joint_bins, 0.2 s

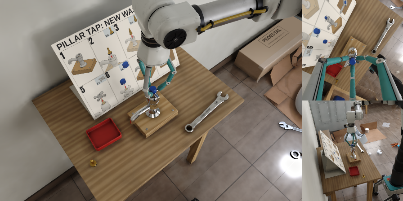R joints 81 37 -87 114 82 -91 -106, 524 -85 1017, 0 0 -100, -100 -5 0, 27, tips 0 -20 200, 16 10 200, -17 10 200. Torso joints 469. Base. Camera 177 175 1633, 43 -31 -85, -59 -81 0

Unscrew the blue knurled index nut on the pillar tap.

125 128 132 128 126 125 211 39 128 128 128 128 128 128 128 128 128 128 128 128 128
